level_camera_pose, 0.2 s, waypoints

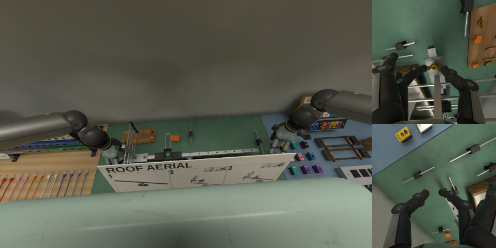R 450 660 297, 0 100 0, -32 0 -95, 18, tips 0 -19 145, 23 102 129, 0 17 147, -23 101 131. L -323 699 229, 14 99 -4, 19 1 98, 27, tips 0 23 145, 23 -79 145, 0 -21 146, -23 -78 145. Base. Camera 844, 0 85 52, 100 0 0
R613665324500600500468500405018t500500500i500500500m500500500r500500500 L419675307514599496519501598027t500500500i500500500m500500500r500500500 B500500500

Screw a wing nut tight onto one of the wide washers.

Rr500503497 L419675307513599497521501598012t500489496m500517494 B500501500
